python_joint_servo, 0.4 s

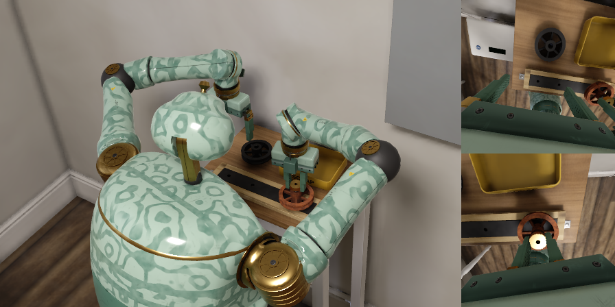R joints 121 7 -106 95 -100 90 -144, 465 27 88, -1 0 -100, 36 -93 -1, 29. L joints 117 57 -90 113 142 -119 104, 476 262 152, 0 -1 -100, 12 -99 1, 110. Torso joints 218. Base. Camera -486 -813 1294, 50 57 -65, 69 -71 -9
right.servo_j([2.109, 0.118, -1.845, 1.654, -1.740, 1.568, -2.512])
right.gripper.move(0.029)
left.servo_j([2.036, 0.989, -1.572, 1.968, 2.472, -2.084, 1.821])
left.gripper.move(0.110)
torso.move(0.218)
base.move(0.000, 0.000, 0.000)

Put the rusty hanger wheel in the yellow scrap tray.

right.servo_j([2.114, 0.117, -1.841, 1.646, -1.733, 1.578, -2.522])
right.gripper.move(0.019)
